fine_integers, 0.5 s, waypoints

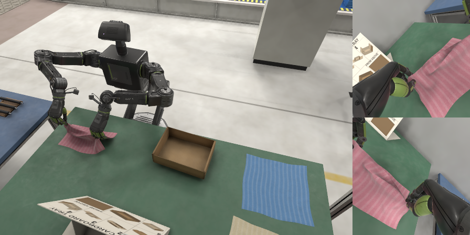R 545 -109 90, 2 0 -100, 99 14 2, 0, tips 15 41 123, 22 50 126, 3 47 125, -13 47 122, -27 49 109. L 550 132 85, 1 0 -100, -99 16 -1, 0, tips 22 -52 118, 23 -63 125, 5 -37 119, -13 -48 122, -28 -50 109. Base. Camera 1098 788 1014, -63 -25 -73, -35 94 -2
54477,-10938,9005,20465,23644,181,0,1472,4123,12294,2192,5032,12569,302,4716,12498,-1274,4728,12188,-2700,4938,10923,55047,13156,8548,-20326,23829,-135,0,2205,-5221,11835,2272,-6257,12499,508,-3664,11934,-1256,-4801,12189,-2772,-4996,10931,0,0,0

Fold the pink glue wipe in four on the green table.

54578,-10931,9293,20456,23636,170,0,2102,7845,10078,1778,2431,11166,490,3602,11827,-1275,4729,12191,-2709,4954,10923,55025,13160,9053,-20331,23822,-130,0,2040,-7360,10424,2020,-4042,11576,514,-3551,11847,-1255,-4872,12186,-2773,-5058,10930,9,-4,1
